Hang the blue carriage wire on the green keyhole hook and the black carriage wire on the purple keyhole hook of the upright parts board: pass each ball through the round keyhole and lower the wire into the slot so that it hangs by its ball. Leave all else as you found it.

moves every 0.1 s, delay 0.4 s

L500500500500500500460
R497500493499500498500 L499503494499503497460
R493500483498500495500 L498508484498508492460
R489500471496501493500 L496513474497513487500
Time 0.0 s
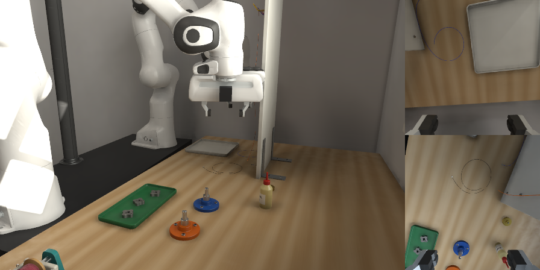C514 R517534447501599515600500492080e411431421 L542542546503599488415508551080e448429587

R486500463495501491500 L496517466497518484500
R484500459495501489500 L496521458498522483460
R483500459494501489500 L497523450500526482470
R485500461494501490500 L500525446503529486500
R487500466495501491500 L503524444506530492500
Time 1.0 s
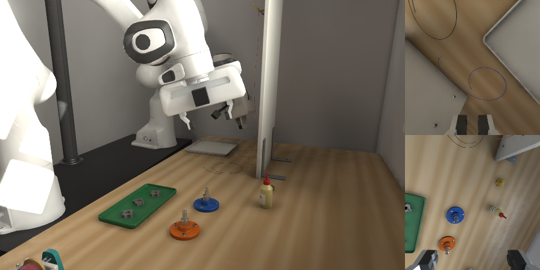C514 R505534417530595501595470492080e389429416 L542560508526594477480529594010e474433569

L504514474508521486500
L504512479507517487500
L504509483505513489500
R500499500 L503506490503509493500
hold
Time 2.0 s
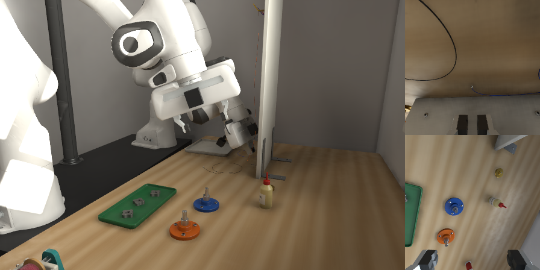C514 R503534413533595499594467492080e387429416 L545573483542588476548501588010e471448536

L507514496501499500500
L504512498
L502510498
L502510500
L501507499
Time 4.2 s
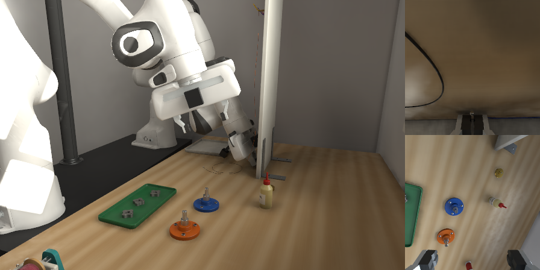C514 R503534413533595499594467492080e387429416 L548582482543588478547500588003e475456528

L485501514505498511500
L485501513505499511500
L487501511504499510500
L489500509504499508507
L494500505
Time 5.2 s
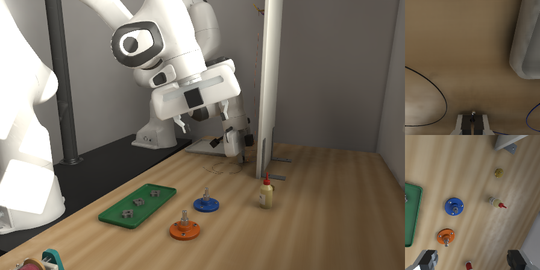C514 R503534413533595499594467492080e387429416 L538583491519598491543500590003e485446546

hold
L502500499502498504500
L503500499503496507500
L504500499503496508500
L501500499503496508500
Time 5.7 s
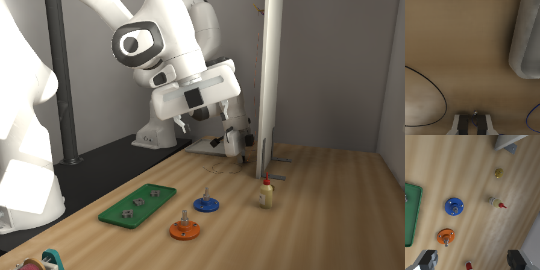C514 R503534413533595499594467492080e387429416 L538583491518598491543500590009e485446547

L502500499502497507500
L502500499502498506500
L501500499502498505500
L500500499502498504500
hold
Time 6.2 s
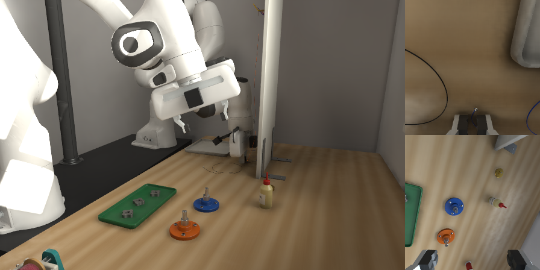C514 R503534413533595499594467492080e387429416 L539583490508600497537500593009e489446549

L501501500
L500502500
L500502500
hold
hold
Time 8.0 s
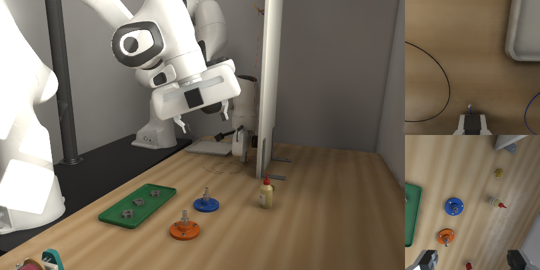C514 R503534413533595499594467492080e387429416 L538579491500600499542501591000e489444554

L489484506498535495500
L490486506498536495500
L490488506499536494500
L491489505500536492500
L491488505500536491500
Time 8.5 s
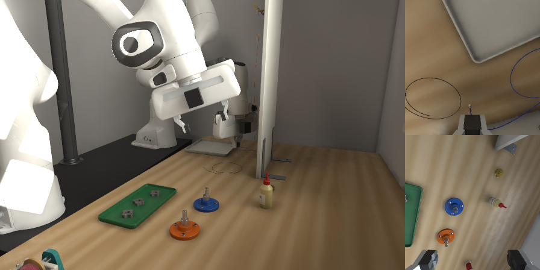C514 R503534413533595499594467492080e387429416 L532569494504600494580500560000e482437561

L493486505501535491500
L493482504501535489500
L493477503502534487500
L494473503503533486500
L496467503504532484500
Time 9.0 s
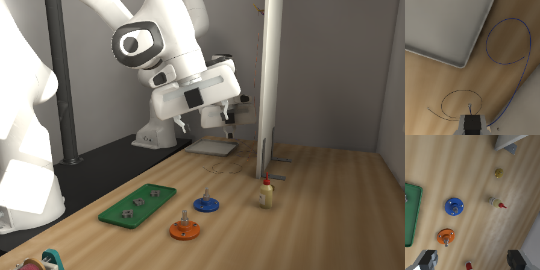C514 R503534413533595499594467492080e387429416 L527561497512598486598486487000e470432569

L496461502505531482500
L497453501506530479500
L499446499507527477500
L500441498508523477500
L502439498508520477500
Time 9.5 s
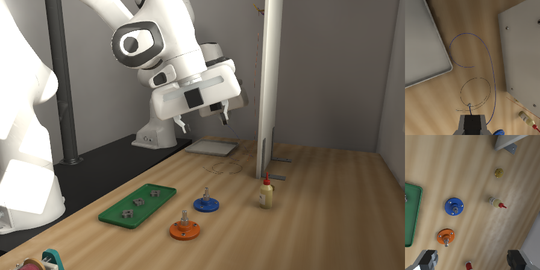C514 R503534413533595499594468492080e387429416 L524548499525594479568467435000e456429576

L503438497508517477500e458515521
L502438497509515478500e462516517
L501438496509513478500
L502438497509512479500
L501442496509511482500
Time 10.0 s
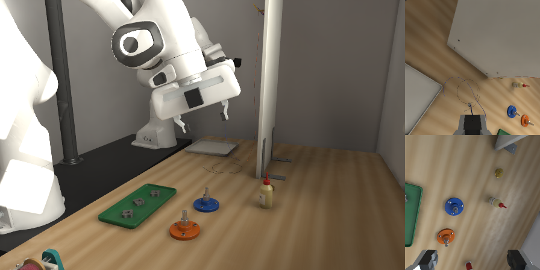C514 R503534413533595499594467492080e387429416 L523518498552581472511461409000e431432592

L500448496509509484500
L500455497508507487500
L499461497506506490500
L500468497505505492500
L499475497504504494500
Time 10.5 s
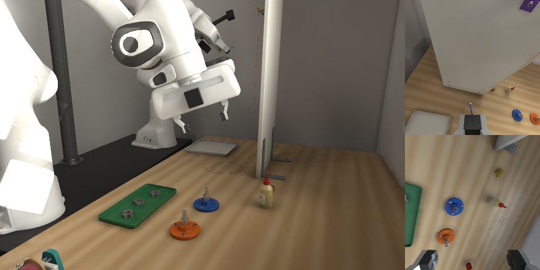C514 R503534413533595499594467492080e387429416 L524485496572561468474481405000e416440601

L499484498503502497500
L500493500501501499500
hold
hold
hold
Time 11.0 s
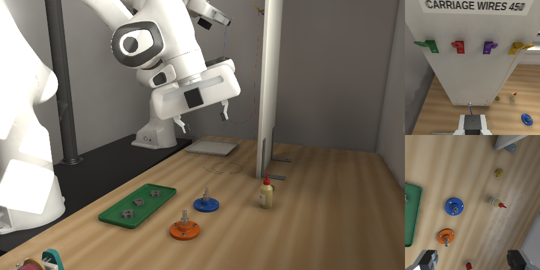C514 R503534413533595499594467492080e387429416 L524465495579551466461499408000e415441604

hold
hold
hold
hold
hold
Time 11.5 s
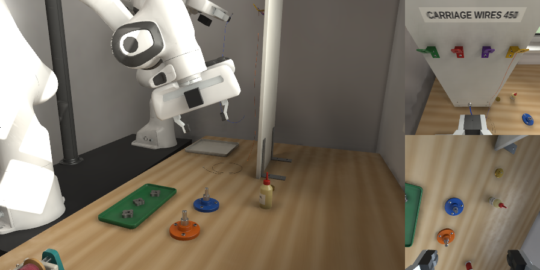C514 R503534413533595499594467492080e387429416 L524463495579550465460500408000e415441605

hold
hold
hold
hold
hold
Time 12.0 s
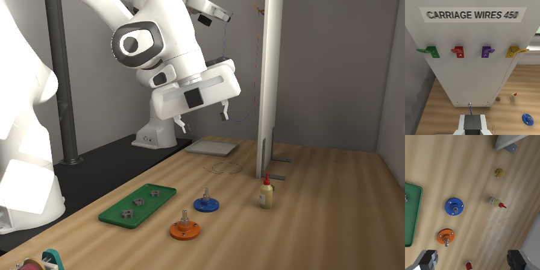C514 R503534413533595499594467492080e387429416 L524463495579550465460500408000e415441605

hold
hold
hold
hold
hold
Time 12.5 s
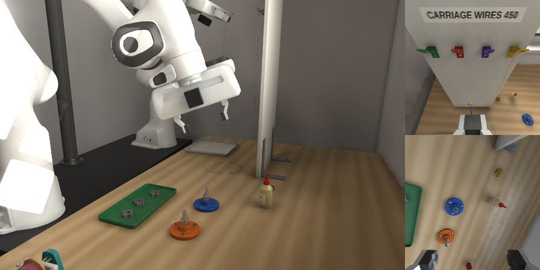C514 R503534413533595499594467492080e387429416 L524463495579550465460500408000e415441605

hold
hold
hold
hold
hold
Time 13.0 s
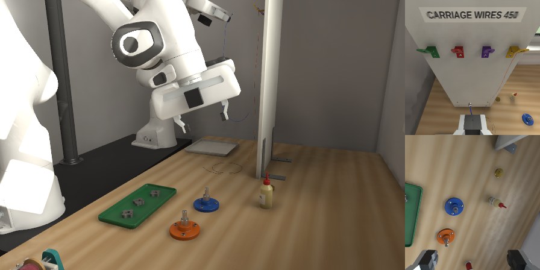C514 R503534413533595499594467492080e387429416 L524463495579550465460500408000e415441605

hold
hold
hold
hold
hold
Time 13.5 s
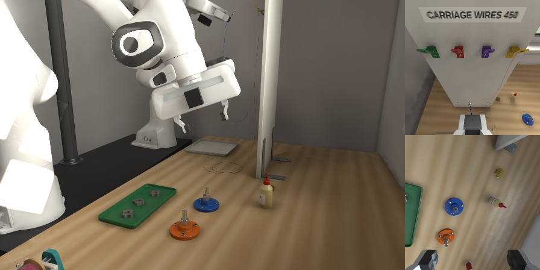C514 R503534413533595499594467492080e387429416 L524463495579550465460500408000e415441605

hold
hold
L508501506
L518502512501500501500
L527503517501500503500
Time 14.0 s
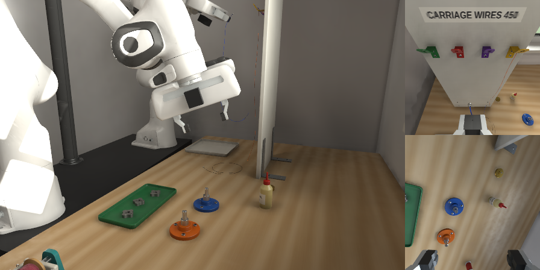C514 R503534413533595499594467492080e387429416 L524463495579550465460500408000e415441605

L530503519501500504500e513493499
L533503520501500503500
L533503517501500502500
L531503513501500502500
L527501509501500502500
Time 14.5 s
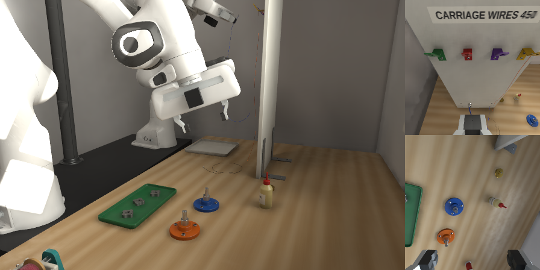C514 R503534413533595499594467492080e387429416 L530463499578552466460500408000e418440605

L523501504
L518501500
L509501499
hold
hold
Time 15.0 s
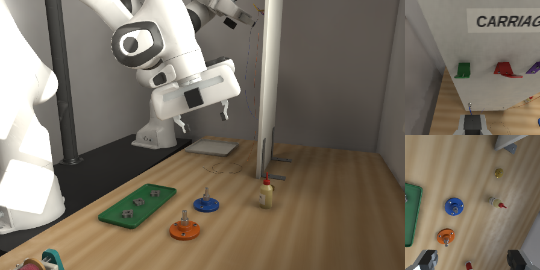C514 R503534413533595499594467492080e387429416 L547465507575557467459500409000e427435603

hold
hold
L500500500
hold
hold
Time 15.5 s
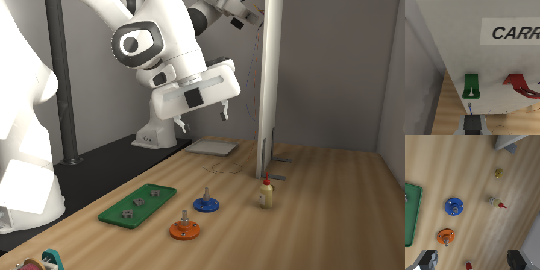C514 R503534413533595499594467492080e387429416 L552465507575557467459500409000e431434601

hold
L501497498
L503495497
L504495497
L504496498
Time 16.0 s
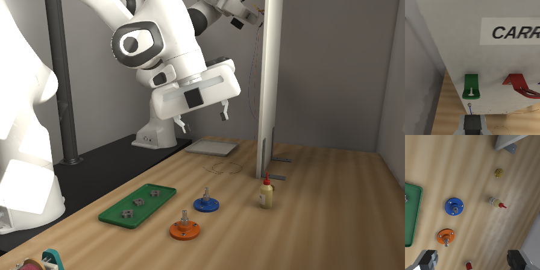C514 R503534413533595499594467492080e387429416 L552465507575557467459500409000e431434601

L504496498
L504498499
hold
L502500500
L502502499
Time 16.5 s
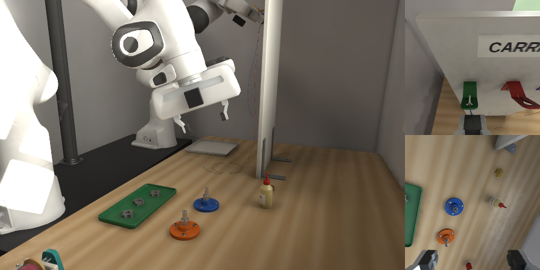C514 R503534413533595499594467492080e387429416 L554463506575557467459500409000e433433600

L503504498
L503504498
L503504499
L502504500
L501503499
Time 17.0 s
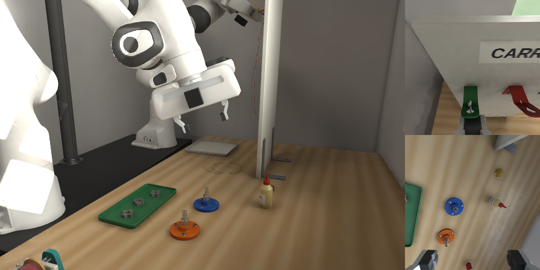C514 R503534413533595499594467492080e387429416 L556464505575557467460500409000e434432599

hold
hold
hold
hold
hold
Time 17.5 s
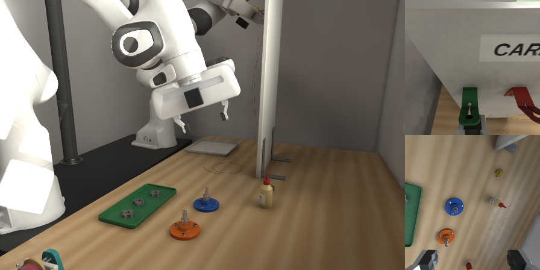C514 R503534413533595499594467492080e387429416 L557465505575557467459500409000e435432597

hold
hold
hold
L500500500500500501510
hold
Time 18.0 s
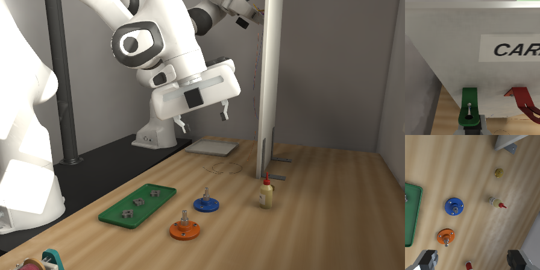C514 R503534413533595499594467492080e387429416 L557465505575557467459500409000e435432597

L500500500500500500500
hold
hold
hold
L498500501
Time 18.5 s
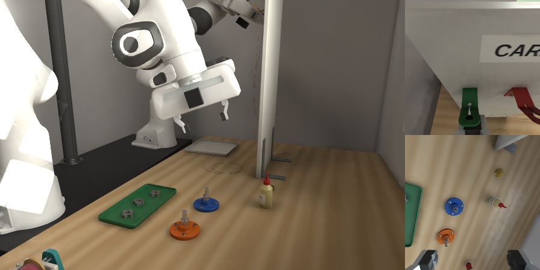C514 R503534413533595499594467492080e387429416 L557465505575558467459500409000e435432598

L490501505
L480502509501500502500
L471504512502500504500
L466507514503500506500
L466508514503500508500
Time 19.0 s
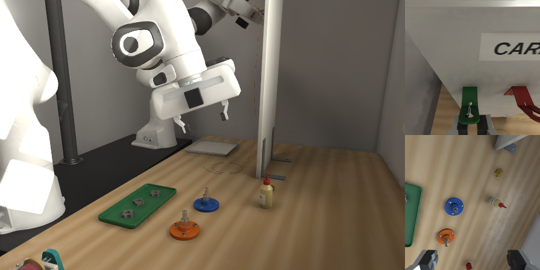C514 R503534413533595499594467492080e387429416 L556465505575558467460500409010e434432598

L471508512503500509500e486513522
L483506507e492507511
hold
L501500500501499501500
hold
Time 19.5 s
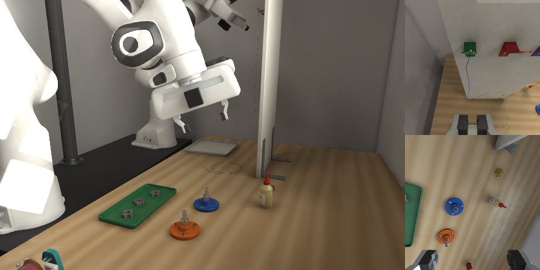C514 R503534413533595499594467492080e387429416 L540468512569566469459500409010e425438610

hold
L496511496497497505500
L491524490493493511500
L487534485491490515500
L484540483490488518500
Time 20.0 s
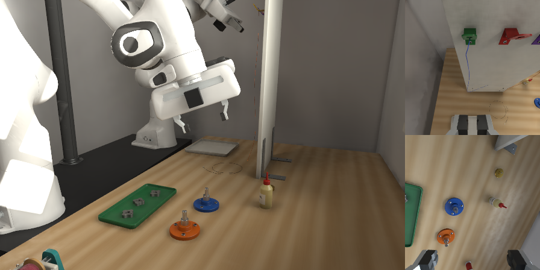C514 R503534413533595499594467492080e387429416 L537469513567569471460500408010e423440613

L481548480490485520500
L480553478491482521500
L479554476493480520500
L478554477495479518500
L478554477497478516500
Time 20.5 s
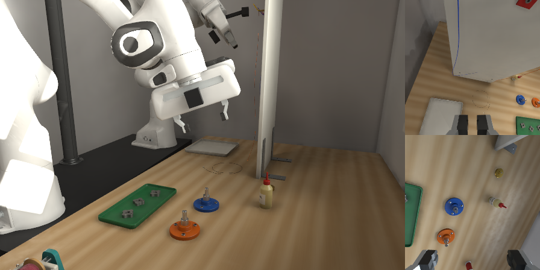C514 R503534413533595499594467492080e387429416 L529489505550581471484475404010e428437609

L478554477499477513500
L478553476500475510500
L478552477500474508500
L481552479497470507500
L485550481494467507500
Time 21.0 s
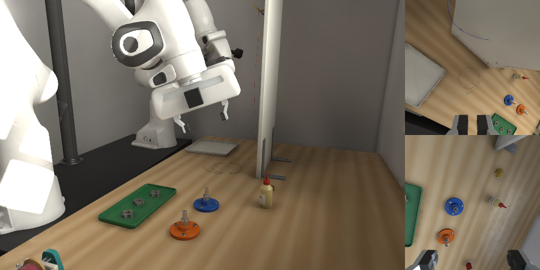C514 R503534413533595499594467492080e387429416 L517519493532593481534470411010e438430592

L488544484491467507500
L492538487489469507500
L494535489488469508500
L496534490487469509500
L497532491487469509500
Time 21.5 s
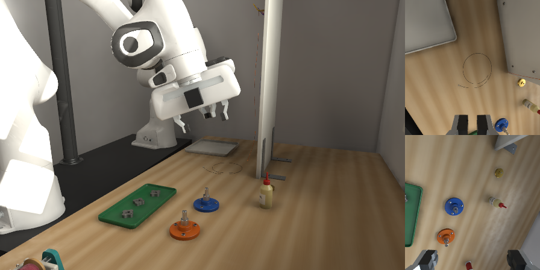C514 R503534413533595499594467492080e387429416 L507546482526596492582474450010e455430572

L497531492487470509500
L498527493488473509500
L499523496490476509500
L500517497492481508500
L500514497494486507500
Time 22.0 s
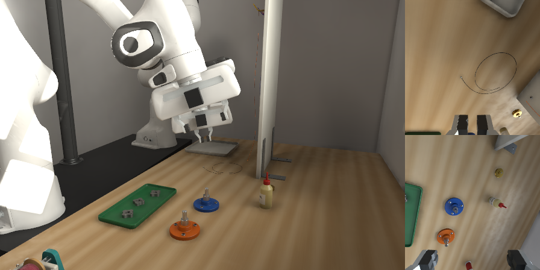C514 R503534413533595499594467492080e387429416 L504562477518597484598483506010e472434563

L501509498496491504500
hold
hold
hold
L501503499505501502500
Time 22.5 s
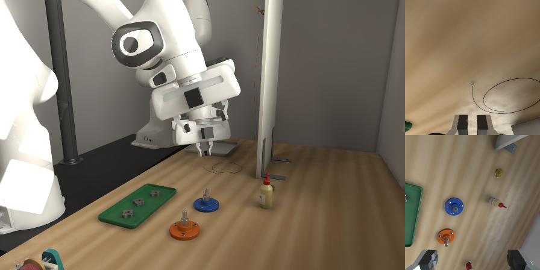C514 R503534413533595499594467492080e387429416 L504573475511596475589502546010e483441554

L500507498509501504500
L500508498510501505500
L500508499510500504500
L501509499509500504500
L500510498508500504500
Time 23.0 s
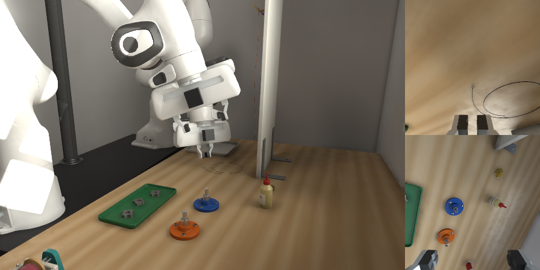C514 R503534413533595499594467492080e387429416 L504575474508598481589501545010e486442555

L500510499507500503500
L500509499505501502500
L500508500
L500507500501500500500
hold
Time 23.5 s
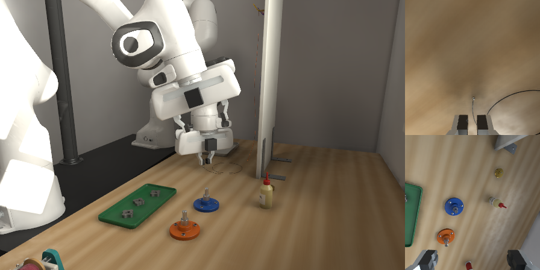C514 R503534413533595499594467492080e387429416 L504580473501600496590500545010e491445553

L500502499
L501501500
L500502500
hold
hold
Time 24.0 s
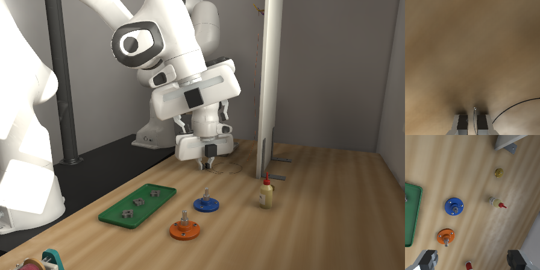C514 R503534413533595499594467492080e387429416 L504583473500600500590500544010e493448550

L500501501500500500490
L500500501
hold
L500500500
hold
L500500501
hold
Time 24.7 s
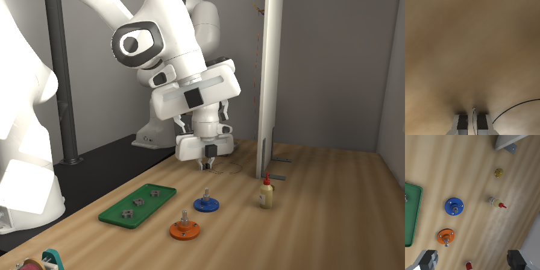C514 R503534413533595499594467492080e387429416 L504583473500600500590500544000e493448550

L500500499
hold
hold
hold
hold
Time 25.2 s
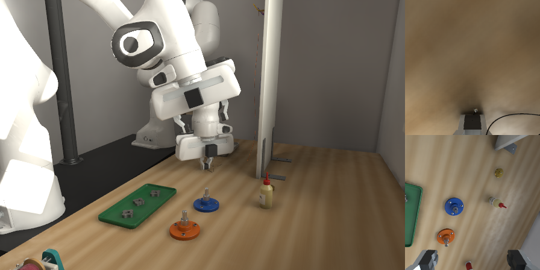C514 R503534413533595499594467492080e387429416 L504583473500600500590500544000e493448550

hold
hold
hold
hold
hold
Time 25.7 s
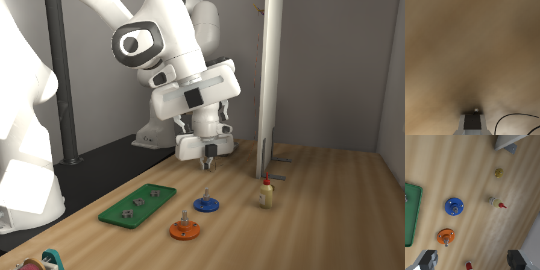C514 R503534413533595499594467492080e387429416 L504583473500600500590500544000e493448550

L500499500
L500491500500503499500
L501481501500507498500
L503472501500513495500
L505468502500518492500
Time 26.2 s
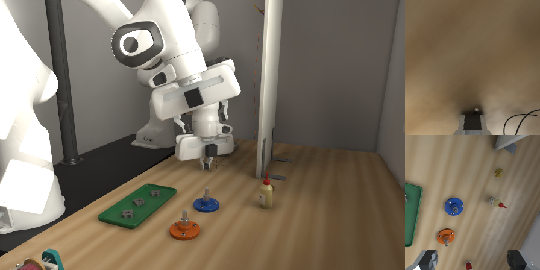C514 R503534413533595499594467492080e387429416 L504583473500600500590500544000e493448550

L507466502501522488500
L510467502502526484500
L511468503504528482500
L513468504506529481500
L514463504507529482500
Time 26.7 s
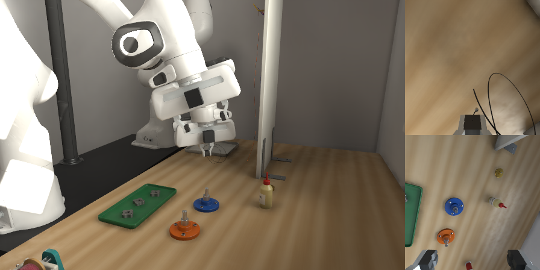C514 R503534413533595499594467492080e387429416 L506568474513599498598488518000e482439558

L514457503508529483500
L514451504510529483500
L515448504512529483500
L515445505513527484500
L514443505513526485500
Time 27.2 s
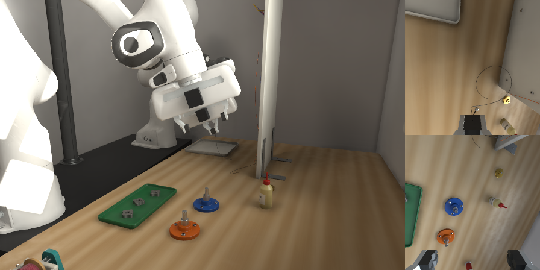C514 R503534413533595499594467492080e387429416 L513550476541591492585459467000e469433564

L514441505514525485500
L515442505514524485500
L516443504515522486500
L516443503515521486500
L517444502515520486500
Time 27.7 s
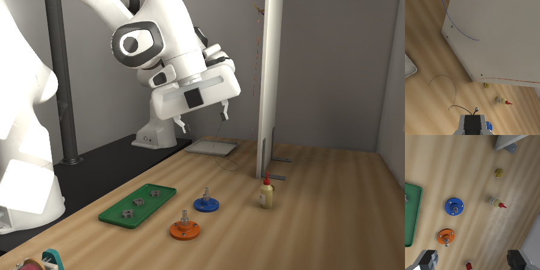C514 R503534413533595499594467492080e387429416 L521517478562576483533454418000e443430581

L518446502514519487500
L518452500512516489500
L516457499511514490500
L515464497509512491500
L514470498507510493500
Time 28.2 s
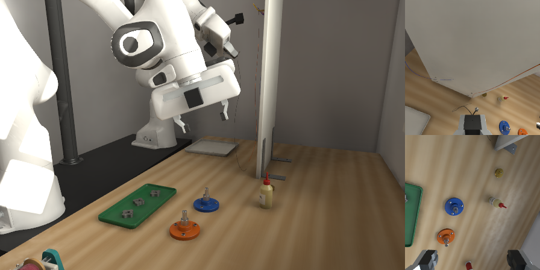C514 R503534413533595499594467492080e387429416 L530489480572565475490475404000e438430590

L512477498506507495500
L509482498504505496500
L505491498502503498500
hold
hold
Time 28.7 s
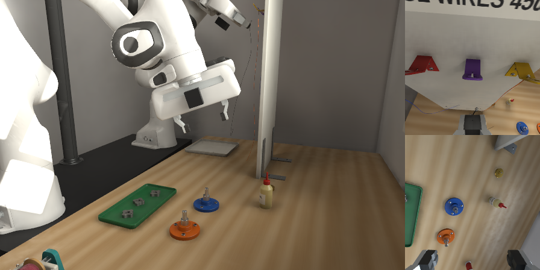C514 R503534413533595499594467492080e387429416 L538468479575558469464497407000e440430593

L500500500
hold
hold
hold
hold
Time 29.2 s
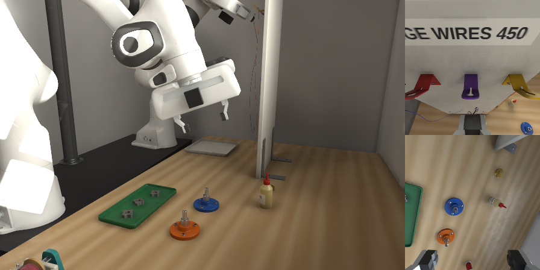C514 R503534413533595499594467492080e387429416 L540465479575558468460500408000e441430593

hold
hold
hold
hold
hold
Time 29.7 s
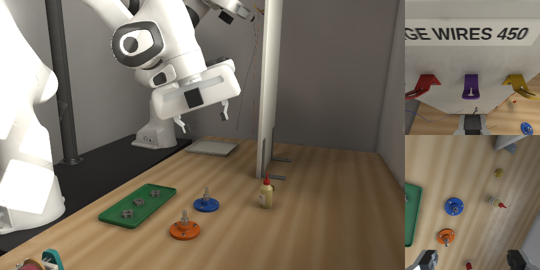C514 R503534413533595499594467492080e387429416 L540465479575557468460500408000e441430593

hold
hold
hold
hold
hold
